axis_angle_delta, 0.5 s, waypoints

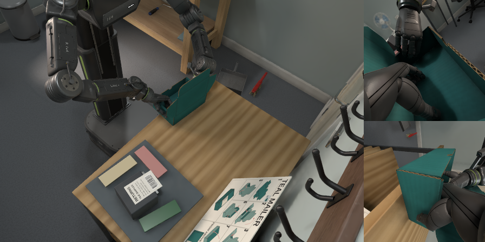R 475 -104 857, 75 -18 -64, 15 98 -10, 3, tips 12 29 103, 18 45 103, 4 45 103, -10 44 102, -23 44 91. L 484 24 834, 0 0 -100, -4 100 0, 71, tips 13 1 105, 17 -82 105, 2 -83 104, -11 -84 102, -24 -84 88. Base. Camera 928 -660 1868, -31 47 -83, 77 64 7

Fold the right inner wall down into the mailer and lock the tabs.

right position: 0.0 0.0 -0.5; rotation: 0.99 -0.13 -0.03 13.9; gripper: 0.0; thumb: 0.6 2.0 -0.9; index: -0.1 -0.5 -0.2; middle: 0.0 -0.7 -0.4; ring: 0.0 -0.4 -0.2; little: 0.0 0.1 0.0
left position: -0.1 0.3 -1.0; rotation: 0.58 0.79 -0.20 0.5; gripper: 7.2; thumb: -0.1 0.2 0.0; index: 0.0 0.0 0.0; middle: 0.1 0.1 0.1; ring: 0.0 0.0 0.0; little: 0.0 0.1 0.0
base: 0.0 0.0 0.0
